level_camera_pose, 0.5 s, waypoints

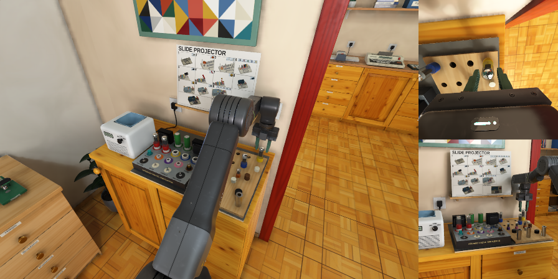R 255 588 751, 0 100 0, 89 0 -46, 40. Base. Camera 689, 0 58 81, 100 0 0
R564647438500600500589500454040 B500500500

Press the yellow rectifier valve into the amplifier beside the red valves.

R564657438500600500589500454040
